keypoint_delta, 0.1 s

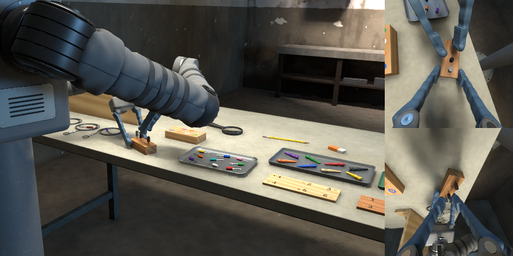R -149 394 1257, -53 82 22, -38 0 -93, 20. L -190 449 1291, 35 82 -45, -79 0 -61, 44. Camera 1275, 1 30 95, 100 -2 0

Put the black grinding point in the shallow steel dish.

R500500500 L500500500504500504496500497
